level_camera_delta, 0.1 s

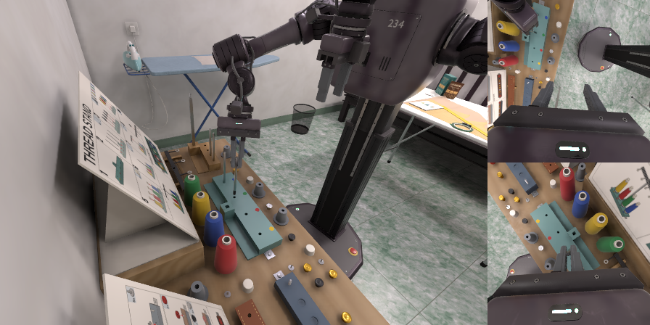R 6 381 508, -1 91 -42, -100 0 2, 7. L 214 180 530, 0 100 0, 76 0 65, 60. Base. Camera 539, 4 60 80, 100 -7 0

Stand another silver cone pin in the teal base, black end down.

R500504500500500500493 L500500500
